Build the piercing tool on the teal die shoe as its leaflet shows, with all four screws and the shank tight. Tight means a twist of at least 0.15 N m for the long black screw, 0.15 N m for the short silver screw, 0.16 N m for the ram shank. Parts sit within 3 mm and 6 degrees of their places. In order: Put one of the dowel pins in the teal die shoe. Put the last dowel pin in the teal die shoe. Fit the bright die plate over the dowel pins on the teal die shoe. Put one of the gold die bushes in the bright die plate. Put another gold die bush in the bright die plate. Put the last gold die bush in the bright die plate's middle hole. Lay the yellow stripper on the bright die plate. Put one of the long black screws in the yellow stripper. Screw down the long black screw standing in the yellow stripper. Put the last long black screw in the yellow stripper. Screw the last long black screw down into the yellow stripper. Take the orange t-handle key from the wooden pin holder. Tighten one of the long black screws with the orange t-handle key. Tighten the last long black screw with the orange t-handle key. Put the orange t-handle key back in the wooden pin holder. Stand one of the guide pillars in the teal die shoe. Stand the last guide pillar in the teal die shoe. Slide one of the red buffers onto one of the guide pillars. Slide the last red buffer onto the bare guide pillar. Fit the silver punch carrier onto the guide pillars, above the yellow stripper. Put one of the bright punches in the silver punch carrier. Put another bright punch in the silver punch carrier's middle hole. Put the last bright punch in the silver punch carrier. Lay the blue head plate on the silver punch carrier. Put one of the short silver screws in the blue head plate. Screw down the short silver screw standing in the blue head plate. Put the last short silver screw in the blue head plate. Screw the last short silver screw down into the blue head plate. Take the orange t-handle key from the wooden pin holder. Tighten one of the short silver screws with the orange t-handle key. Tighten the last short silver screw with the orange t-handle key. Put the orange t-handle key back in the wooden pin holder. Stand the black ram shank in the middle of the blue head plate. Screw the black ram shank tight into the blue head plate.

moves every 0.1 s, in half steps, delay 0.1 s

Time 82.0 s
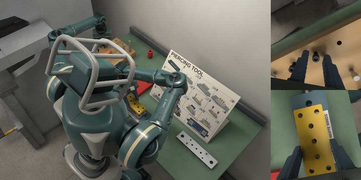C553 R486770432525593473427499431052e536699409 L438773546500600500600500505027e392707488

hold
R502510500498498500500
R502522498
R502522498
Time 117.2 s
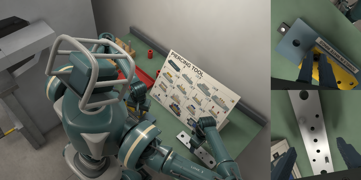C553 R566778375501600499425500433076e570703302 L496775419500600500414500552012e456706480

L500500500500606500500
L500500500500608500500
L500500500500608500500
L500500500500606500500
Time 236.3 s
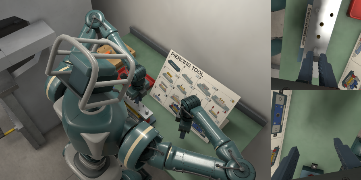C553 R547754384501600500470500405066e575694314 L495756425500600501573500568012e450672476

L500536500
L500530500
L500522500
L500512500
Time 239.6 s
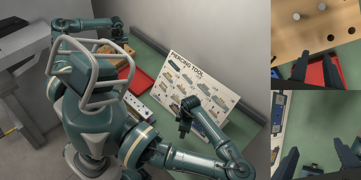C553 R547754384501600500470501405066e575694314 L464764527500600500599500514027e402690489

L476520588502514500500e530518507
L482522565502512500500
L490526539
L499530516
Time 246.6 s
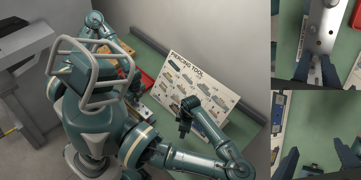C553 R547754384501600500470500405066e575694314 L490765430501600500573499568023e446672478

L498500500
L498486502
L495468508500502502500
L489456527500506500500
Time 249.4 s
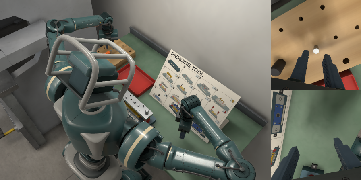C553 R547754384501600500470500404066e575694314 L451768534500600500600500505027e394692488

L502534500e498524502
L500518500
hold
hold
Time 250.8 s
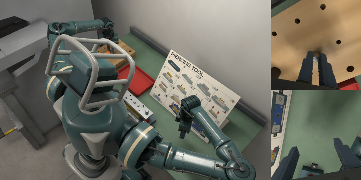C553 R547754384501600500470500405066e575694314 L451772534500600501600500505011e394695488

L500454500
L500444500
L503438492500498500500
L508428479498494500500
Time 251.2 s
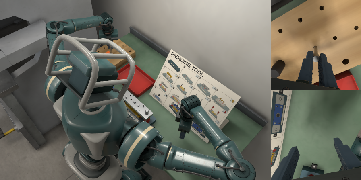C553 R547754384501600500470500405066e575694314 L451762533501600501600499505011e392692487

L514428459498490500500
L522436438500486500500
L527446422500482502500
L530458414498482502500e493476491
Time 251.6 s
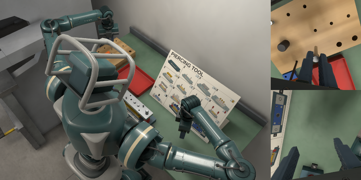C553 R547754384501600500470500405066e575694314 L455747523501600501599499514012e389687485

L533468409498482500500e497478494
L533474405500482500500e502482496
L533480405500482500500e508484499
L535488403498480500500e516478499
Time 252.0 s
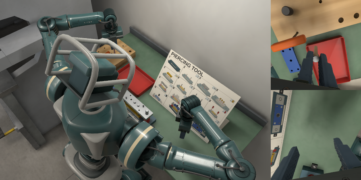C553 R547754384501600500470500405066e575694314 L461740505500600501596499526012e388683484

L535490403498480500500
L535494403498482500500
L535496403498482500500
L533500403498482500500
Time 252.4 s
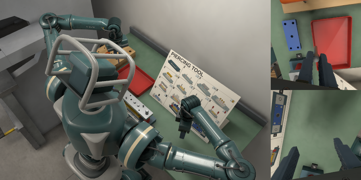C553 R547754384501600500470500405066e575694314 L469738481500600501591500542012e396677485

L535504403498482500500e552468501
L535506405500480500500
L533510405500480500500
L533516405498482498500
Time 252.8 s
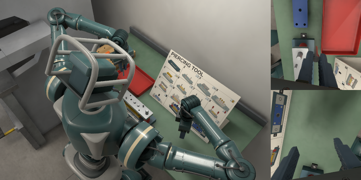C553 R547754384501600500470500405066e575694314 L477738459499600502584500555012e410670484

L533524409498482498500e582474487
L532530415498482500500e588476482
L526534432498486500500
L516536459500490498500
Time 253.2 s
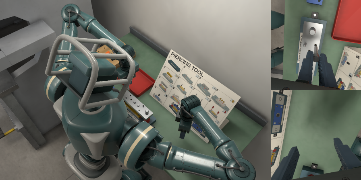C553 R547754384501600500470500405066e575694314 L484744439499600501576500565012e429666481

L508526481
L503512492498498500500
L500502500
hold
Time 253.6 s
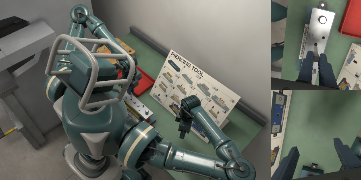C553 R547754384501600500470500404066e575694314 L485749435500600501573500568012e432667481

hold
hold
L500512500
L502524498502500500500
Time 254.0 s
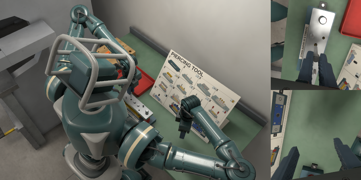C553 R547754384501600500470500405066e575694314 L485749436500600501573500568012e432667481

L500526498
L500520500
L500510500
hold
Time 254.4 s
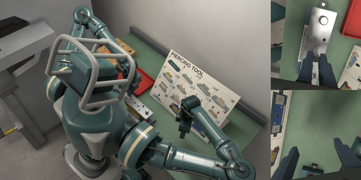C553 R547754384501600500470500405066e575694314 L485754435500600501573499568012e435669481

L500500500
hold
L500504500
L500516500
L500530500
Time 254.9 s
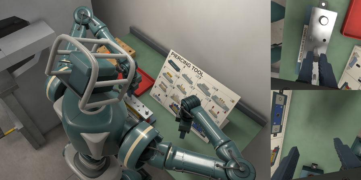C553 R547754384501600500470500405066e575694314 L485754435500600501573499568012e435669481

L500538500
L500536500
L500530500
L500524500e510506499
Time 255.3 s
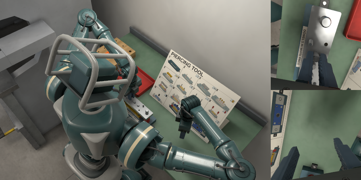C553 R547754384501600500470500405066e575694314 L485762435500600501573499568012e439674482

L500512500
hold
hold
L500504500500500500512
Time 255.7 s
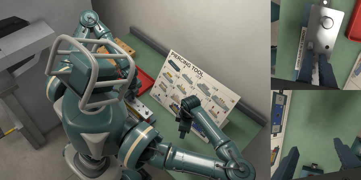C553 R547754384501600500470500404066e575694314 L485765435500600501573499568012e440674482

hold
hold
hold
L498492500
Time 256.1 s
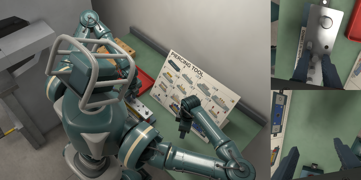C553 R547754384501600500470500405066e575694314 L486765435500600501573499568023e440674482

L498478500
L493460507
L480448520
L462452539500500500540
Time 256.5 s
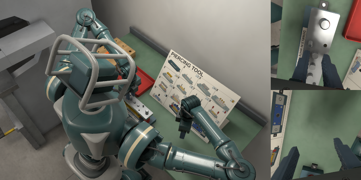C553 R547754384501600500470500405066e575694314 L483757437500600501573499568024e433670482

L443468555500500500540
L434486566498500500540e382512513
L431502568500500500538
L431516568
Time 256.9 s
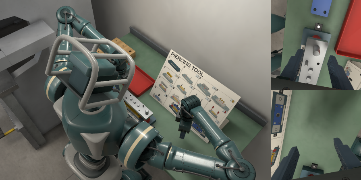C553 R547754384501600500470500404066e575694314 L470753451501600501573499568055e408673485

L434528566500502502500
L436540564e400572495
L440550561e404586491
L449560552e425578487
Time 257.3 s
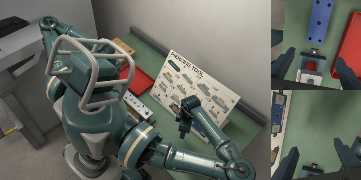C553 R547754384501600500470500405066e575694314 L455761465500600500574500567075e385688484

L458570542502500500500e449556485
L473566528e473534491
L487552513e494524497
L495532506e502518500
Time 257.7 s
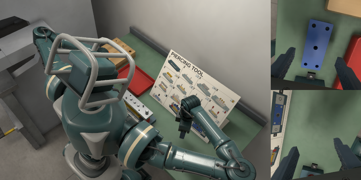C553 R547754384501600500470500405066e575694314 L449775471500600501574499567075e378698482

hold
L500502500
hold
L500500500
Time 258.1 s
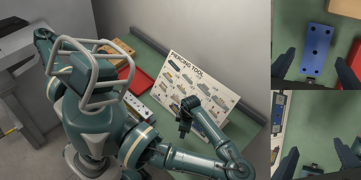C553 R547754384501600500470500405066e575695314 L449777472500600501574499567075e378699482

Re502490502 L502506498500500500494e508490503
L504520496e513494509
L505532494e513510509
L502536496e512524505
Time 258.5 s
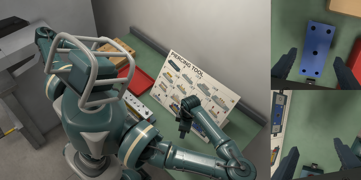C553 R547754384501600500470500405066e575693314 L449781471500600501574499567069e380699483

L502532498e512516505
L502530498
L500522500
hold
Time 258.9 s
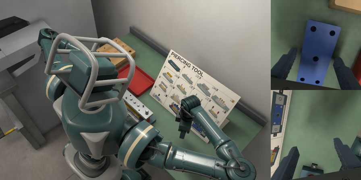C553 R547754384501600500470500404066e575693314 L450787471500600501574499567069e383702484

hold
hold
hold
L500500500500500500460
L500500500500500500460
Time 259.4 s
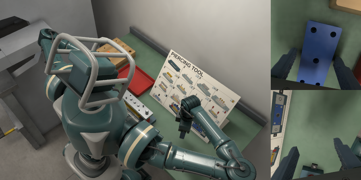C553 R547754384501600500470500405066e575693314 L450787471500600501574499567065e382702484

L500500500500500500460
L500500500500500500460
L500500500500500500490
L500500500500500500490
L500496500500500500490
L500482500
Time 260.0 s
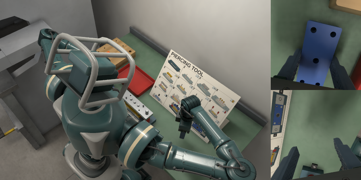C553 R547754384501600500470500405066e575693314 L450787471500600501574499567052e382702484

L502460498
L506432497500500500500
L509410493
L515402485
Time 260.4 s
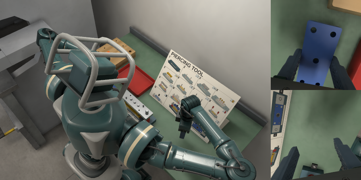C553 R547754384501600500470500405066e575693314 L450777470500600501574500567052e380698483

L522404478
L533410467e533460513
L542418458e555450517
L553432447e574450521
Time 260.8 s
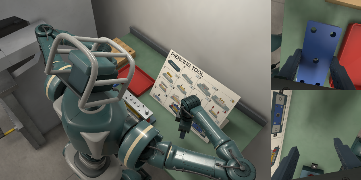C553 R547754385501600500470500405066e575693314 L456757464500600501574500567052e387690485

L562446439e591454520
L566464434e607456514
L571480430500498500500e618460507
L573494428e623470499
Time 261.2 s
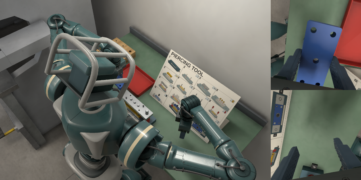C553 R547754384501600500470500405066e575693314 L470747451499600501574500567052e410680488

L571506428e619480491
L568516434e612492484
L562524441e600502481
L544526456e574508483
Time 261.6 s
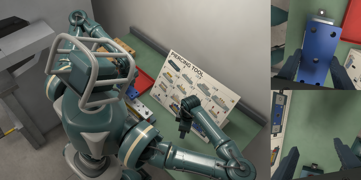C553 R547754384501600500470500405066e575693314 L485749435499600501573500568052e435678485

L526524474e543510490
L513514489e518510498
Le504502498
hold
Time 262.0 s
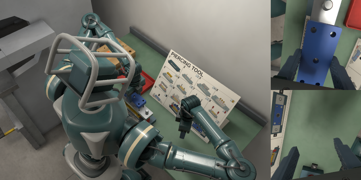C553 R547754384501600500470500404066e575694314 L490754430500600501573500568052e442680484

hold
L500508500
L500520498
L500522498
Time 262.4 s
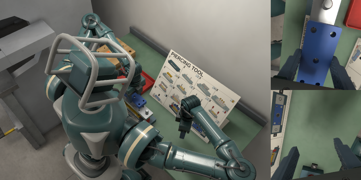C553 R547754384501600500470500404066e575694314 L490756430500600501573500568052e442681484

L500516500500500498500
L500508500
hold
hold
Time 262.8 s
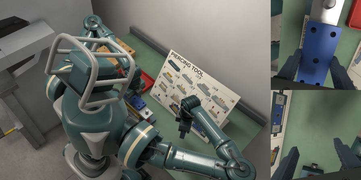C553 R547754384501600500470500405066e575694314 L490760430501600501573499568052e443683484

hold
L500504500
L500512500
L500514500
L500510500
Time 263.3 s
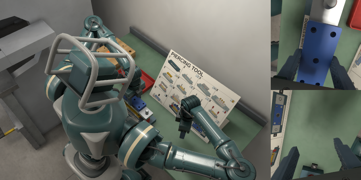C553 R547754384501600500470500405066e575694314 L490762430501600501573499568052e443684484

L500506500
hold
hold
L500504500500500500514
hold
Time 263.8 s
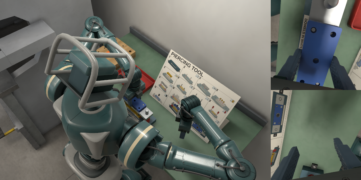C553 R547754384501600500470500405066e575694314 L490763430501600500573499568052e444685484

hold
hold
L498488500
L498468500
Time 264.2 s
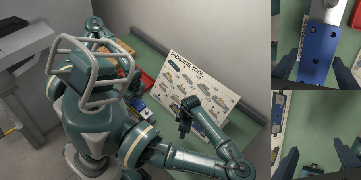C553 R547754384501600500470500405066e575694314 L490763430500600500573499568066e443685484

L500454500
L500450498e488470497
L500462500e492476495
L500482500e496486498
